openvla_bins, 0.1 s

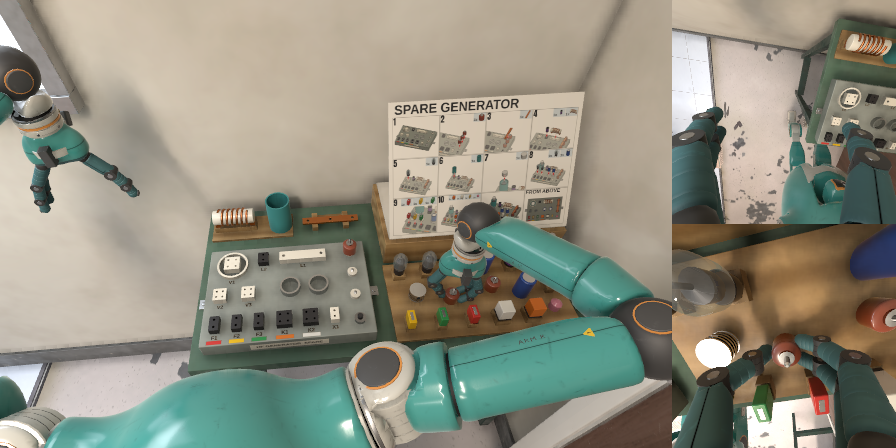R 253 152 888, 1 66 75, 100 3 -4, 22, tips 0 -19 145, 12 19 146, -12 21 146. L -447 -51 730, 1 66 75, 98 -14 11, 126, tips 0 75 145, 12 -74 147, -12 -74 147. Base. Camera 1621, -1 -66 -75

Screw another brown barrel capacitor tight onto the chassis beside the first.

126 123 123 128 124 124 14 128 128 128 128 129 128 128 128 128 128 128 128 128 128 128 255 128 128 128 128 128 128 128 128 128 128 128 128
